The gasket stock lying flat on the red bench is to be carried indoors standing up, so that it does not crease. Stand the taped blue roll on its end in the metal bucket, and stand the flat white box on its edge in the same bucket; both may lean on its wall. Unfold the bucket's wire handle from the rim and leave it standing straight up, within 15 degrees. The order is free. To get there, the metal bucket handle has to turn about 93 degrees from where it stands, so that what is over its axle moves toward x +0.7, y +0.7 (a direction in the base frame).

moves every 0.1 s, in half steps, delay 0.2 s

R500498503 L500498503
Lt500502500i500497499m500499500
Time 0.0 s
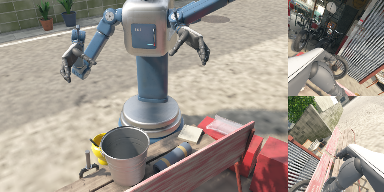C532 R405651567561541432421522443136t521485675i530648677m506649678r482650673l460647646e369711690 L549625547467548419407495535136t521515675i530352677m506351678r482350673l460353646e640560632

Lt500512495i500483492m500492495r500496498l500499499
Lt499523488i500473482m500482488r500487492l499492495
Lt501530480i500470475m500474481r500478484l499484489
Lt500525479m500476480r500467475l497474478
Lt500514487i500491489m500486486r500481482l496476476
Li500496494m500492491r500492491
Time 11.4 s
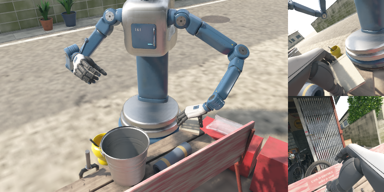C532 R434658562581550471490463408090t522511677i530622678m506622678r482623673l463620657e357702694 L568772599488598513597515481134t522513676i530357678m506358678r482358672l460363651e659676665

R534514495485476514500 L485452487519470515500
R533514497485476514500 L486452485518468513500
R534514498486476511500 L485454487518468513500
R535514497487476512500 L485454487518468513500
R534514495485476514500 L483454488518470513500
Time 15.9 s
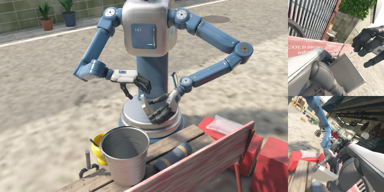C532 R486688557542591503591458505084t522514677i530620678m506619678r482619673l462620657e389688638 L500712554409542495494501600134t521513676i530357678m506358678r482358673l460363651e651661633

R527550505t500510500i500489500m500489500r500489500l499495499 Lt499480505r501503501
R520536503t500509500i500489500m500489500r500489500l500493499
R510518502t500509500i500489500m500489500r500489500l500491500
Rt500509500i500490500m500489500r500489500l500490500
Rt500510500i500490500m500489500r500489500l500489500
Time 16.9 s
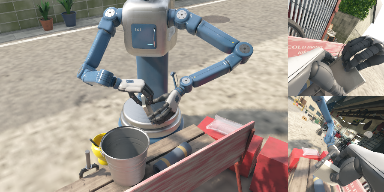C532 R493700557540592502591460506021t521542677i530585679m506584678r482585673l460594655e393692640 L500712554409542495494501600135t521513676i530357677m506358678r483357673l460363651e651661633

Rt500513498i500496498m500499499r500497500l501495500
Rt501519495i500494497m500498498r500497500l501496500
Rt501520495i500493498m500497499r500497499
Lt501480505
Rm500496499r500495498
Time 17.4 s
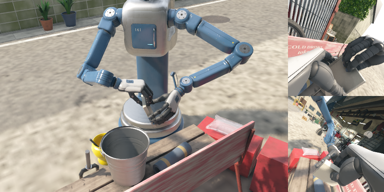C532 R493700557540592502591460507015t521544677i530580677m506581677r482581674l461582655e393692640 L500712554409542495495500600135t521513676i530357677m506357678r482357673l460363651e651661633

Rl500498499
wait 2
Rl501500500 Lt501490503i500504501m500504501r500501500
L499496501t500499500i500501500m500501500r500501500
Lt500501500i500499500m500499500r500499500
R496498501 L503496503l500499500e498508504
R483502497499500501500 L515490505t501499500i500499500m500499500r500498500l500498499e507504516
R466506488498500504500 L534482504t501500500i500499500m500499500
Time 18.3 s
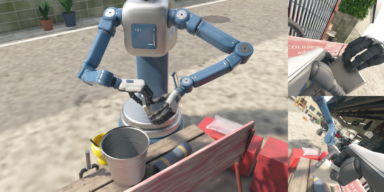C532 R493700557540592502591460507015t522544677i530580678m506581678r482581673l461582655e393692639 L501712554409542495495500600136t520516675i529355677m506356678r482356673l460363651e651661633

R453502467500502511500i499492497 L555478506500498497500t500505499i500496500m500495500r500495500l500495498
R449496449498502518500 L573482508502494496500t500508497i500491497m500491498r500491498l498483491
R451488425498502527500 L587502508503486492500t500509495i500490495m500489495r500489495l500485492
R453488412498502532500 L593526508506478486500t501509494i500490494m500489494r500490494l501492495
R452486402496502537500 L585548508509474480500t500505496r500492495l501494495e521468522
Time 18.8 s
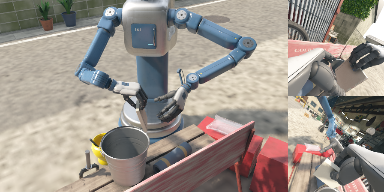C532 R482702547529596502595471506015t523545677i530582678m506581678r482579673l462582655e392684633 L516709555411545491489500599136t521523672i529347675m506347676r482347671l460350644e660653643

R452494405496502537500 L573560508509470478500t500501499l500494495
R458524421496502531500t498516495i500490496m500496498 L565568508511470476500t500499499m500499499l499494496
R469564444497502523500 L565574508511470476500
R484596471497502514500 L562576505511470476500
R495608491496500507500 L558584506509468475500
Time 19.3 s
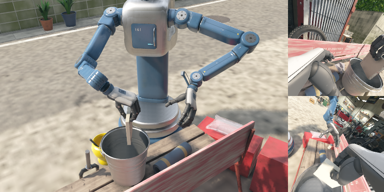C532 R469708525503600502600497505015t522545677i530581677m505581677r482579673l462582655e401665619 L536725555426562474464496593136t521527669i530340670m506340671r482339666l460342638e663649647

R499614501 L548592501511470476500e472548477
R500616503 L535604500509472478500e463560469
R500616503 L521608491508476479500
R500612503 L507612490508480482500
R501610504 L496604487506484486500
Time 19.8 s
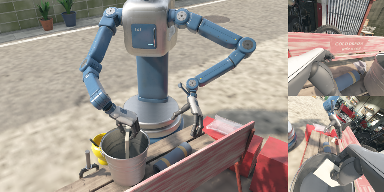C532 R468737523500600501600500505015t522545677i530581677m505581677r482579673l462582655e407674621 L549750554447576463441498581136t521527669i530340670m506340671r482339666l460342638e657661643

R500606503 L488592490505486490500e446570472
R503592503 L486574491502490493500e451556475
R500576503 L487556493502494493500
R501554501 L492530497
R500538503 L496508501500498497500
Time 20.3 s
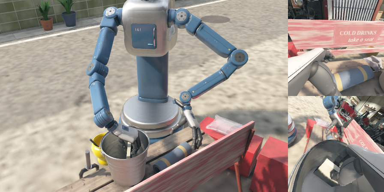C532 R468763523500600501600500505015t522545677i530581677m505581677r482579673l462582655e418679621 L548773550457581461433500574136t521527669i530340670m506340671r482339666l460342638e646676638

R501516504
R498502504
Rt497517495i499491497r501498499
hold
L499498501
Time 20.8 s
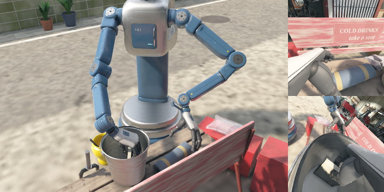C532 R468769523500600500600500505015t522545677i530581677m505581677r482579673l462582655e421679621 L548774550458582461432501574136t521527669i530340670m506340671r482339666l460342638e645677638

hold
hold
R498492504
hold
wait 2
Rt499508498i500495499m500498499r500499500 L501524501t500496502i500504502m500504502r500503502l500504503
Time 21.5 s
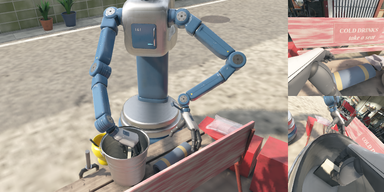C532 R468769523500600500600500505015t522545677i529581677m505581677r482580673l462582655e420679621 L548774550458582461432501574136t521527669i530340670m506340671r482339666l460342638e645677638

R500496503t499500500i500499500m500499500r500499500 L504552499t500493504i500507504m500507504r500507504l500507505
Rt500499500i500501500m500501500r500501500l500501500 L506570500t500490506i500510506m500510506r500510506l500510507
R500494503 L508568500500498500500t500490505i500510505m500511504r500510505l500509506e476532498
R498476504t500500499i500501500m500502500r500502500l500502500 L507556502t500490504i500511504m500511503r500511503l501508505e477526497
R498456504i500501500r500502500l500502500e479492498 L506544500500498500500t500490502i500511502m500511501r500511501l501508504e482522498
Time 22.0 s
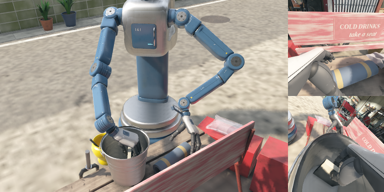C532 R468769523500600500600500505018t522543677i530583678m505582677r482580673l462582655e421679621 L549787550458582461433500574136t521517675i529350676m506350677r482349672l460352645e641683639

R497434503t500496500i500506500m500505500r500505500l500506500e470486498 L503522500t500491501i500508501m500510500r500510500l501508504
R498422504t500492500i500510500m500511500r500511500l500510500 Li500508500m500510500r500510500l500507503
R497406503t500491500i500512500m500513500r500515500l499515500 Lt500495500i500508500m500510500r500510500l499505502
R499394501t500493500i500510500m500511500l500512500 Lt500493500i500510500m500510500r500511500l499506502
R499386501t500498500r500508500l500509500 Lt500491500i501510500m500511500r500510500l499505502
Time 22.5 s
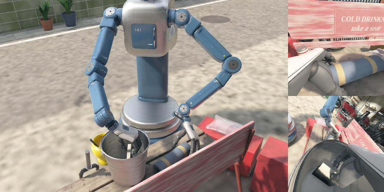C532 R468753524499600499600501505036t522536677i530593678m505593677r482592673l461594655e411678623 L550793549458582461432500573116t521504677i529366678m506367678r482366673l462369653e639686639

R497388503i500503500l500504500 Lt500490500i501510500m500511500r500510500l499506501
R497396503e483462485 Lt500490500i500510500m500511500r500510500l499506500
R499406501 Lt500489500i500510500m500511500r500511500l500509499
R499424501 Lt500489500i500511500m500511500r500511500l500509499
R500440503 Lt500490500i500511500m500510500r500511500l500509500
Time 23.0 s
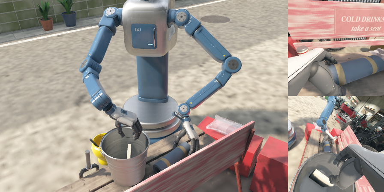C532 R468726524499600499600501505044t521533677i530599678m505599677r482600673l461602655e403671621 L550793549458582461432500573084t522489677i530383678m506385678r482383673l461382656e639686639

R499466501 Lt500502500i500505500m499500500r500505500l500504500
Lt500499500i500501500m500501500r500504500l500504500
Lt500491499i500502499m500501499r500501500
R500498503 Lt500484499i500505499m500504499
Lt500483499i500506499m500504499r500501500
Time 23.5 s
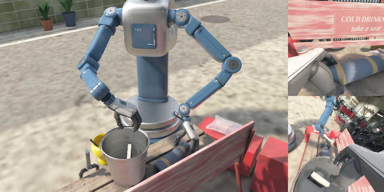C532 R468718523500600500600500505044t521533677i530599678m505599677r482600673l461602655e402668620 L550793549458582461432500573075t522486677i530390678m506390678r482392673l461391655e639686639

Lt500483499i500509499m500507499l500501500
Ll500503500
Lr500502500
hold
Lr500502500l500501500
hold
R497500503
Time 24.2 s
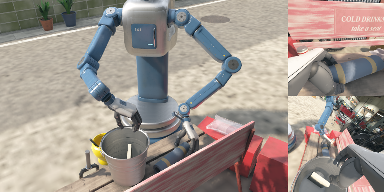C532 R468718524500600500600500505044t521533677i530599678m505599677r482600673l461602655e402668620 L550793549458582461432500573069t522482677i530392678m505392678r482393673l461394655e639686639

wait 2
Lr500502499
hold
R494494511496500496500t500497500i500504500m500504500r500503500l500504500 L497488500
R484488529489502491500t500493500i500507500m500508500r500507500l500507500 L494472497
R470484550482502487500t500490500i500510500m500510500r500510500l500510500 L490452493
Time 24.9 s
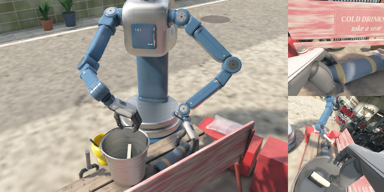C532 R468718524500600499600500505045t521533677i530600678m505600677r482601673l461603655e401669620 L550793549458582461432500573069t522482677i530392678m505392678r482394672l461394655e639686639

R461480567475502482500t500489500i500511500m500511500r500511500l500510500 L488434490
R455480578472502479500t500489500i500511500m500511500r500511500l500508500 L485420490e512470483
R452482583471502475500t500489500i500511500m500511500r500511500l501507500 L483408485e515464481
R452486583471502475500t500489500i500510500m501511500r500510500l501508501e414562619 L484396483499502501500e516458482
R454494582471502475500t500489500i500510500m501511500r500510500l500511499 L481390482500506503500e517456484
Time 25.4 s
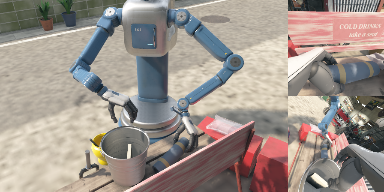C532 R460714539515596477599486505079t521517677i530617678m505617678r482618673l461618655e378686643 L547777547459582461431500573069t521482677i530392678m505392678r482395672l461394655e642680636

R457506579470502476500t500489500i500511500m500510500r500510500l499511497 L481382482500508503500e519452485
R458522578470502476500t500491500i500509500m500508500r500509499l499509497 L478380482499512501500e519452485
R461534572470502476500e462550635 L479382484499514501500e520448486
R463546565471500475500e474542629 L481388485499516501500t503485498i499508499l500501500e519448488
R466556560472500477500 L482390487500518503500e520446492
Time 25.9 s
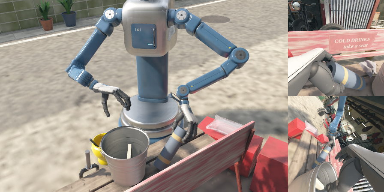C532 R450716559534579449594466510109t521501677i530632678m506632678r482633672l461633653e362700678 L541746543455582465438500578069t520482677i530392678m505392678r482395672l461394655e647667633

R469570557472502479500 L482390487500520503500e520448495
R470578553472504479500 L482388487500522503500e519448496
R472580549474504481500 L482384487499524501500e519444496
R475578543475502482500 L479380487500526503500e517446498
R481566535479502487500 L481380488500526503500e514448498
